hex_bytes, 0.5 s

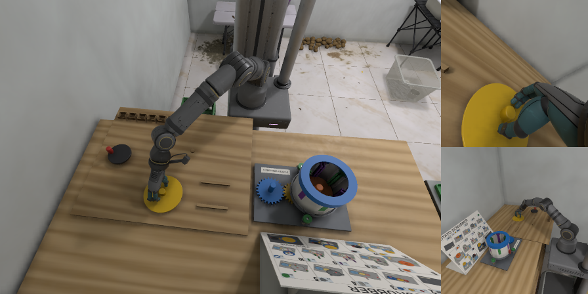R -206 744 276, 0 100 0, -43 0 -90, 42, tips 13 12 105, 17 67 105, 4 67 105. Base. Camera 1621, 0 85 53, 100 0 0

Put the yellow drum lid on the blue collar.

7FC80680280080080098F7FE84A7FF8017BD8007FD7C27FE800800800
